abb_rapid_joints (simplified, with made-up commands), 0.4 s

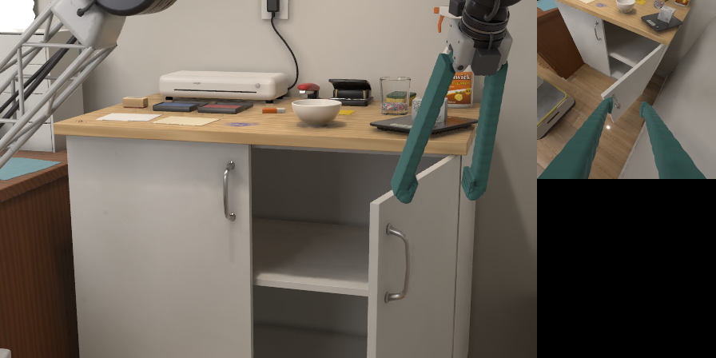R joints -5 41 54 29 96 70, 983 281 387, -22 47 -86, 90 43 0, 91. Torso joints 133. Camera 1128 -1123 717, -29 93 -22, 95 30 -1
MoveAbsJ [-5.1,41.2,53.6,29.1,95.9,70.1], v10, fine, tool0;
g_MoveTo 90.7;
Set_torso [133.0];

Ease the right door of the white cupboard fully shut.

MoveAbsJ [-5.9,42.1,59.1,25.0,90.5,63.9], v200, fine, tool0;
